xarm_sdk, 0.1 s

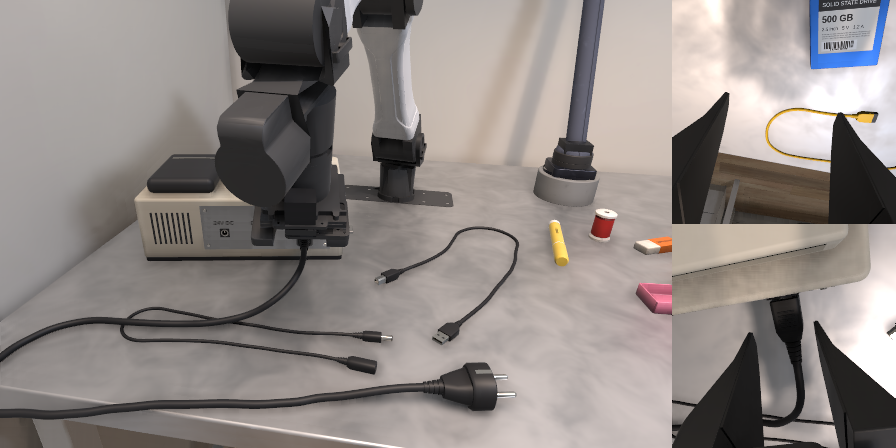R 347 -405 74, -32 -10 -94, -22 98 -3, 42. L 396 296 112, 4 -4 -100, -2 100 -4, 75. Camera 818 -288 301, -89 -14 -43, -16 99 2
right.set_servo_cartesian([347.4, -404.7, 73.6, -178.3, -19.3, -167.9])
right.set_gripper_position(476)
left.set_servo_cartesian([395.9, 295.8, 112.5, -177.8, 2.5, -178.8])
left.set_gripper_position(850)

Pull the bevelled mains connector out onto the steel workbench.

right.set_servo_cartesian([343.6, -401.3, 55.0, -179.0, -23.3, -168.1])
